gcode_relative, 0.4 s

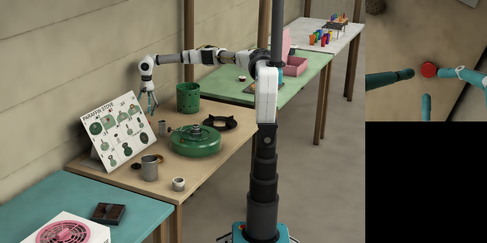R 640 -463 74, 0 0 -100, 84 -54 0, 42, tips 0 -27 200, 24 14 200, -24 14 200. Base. Camera 224 2325 1288, 7 -91 -41, -100 -7 -1

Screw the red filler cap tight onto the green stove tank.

G91 G1 X3.0 Y1.2 Z-13.6 A0.3 B0.0 C2.1 S41.7
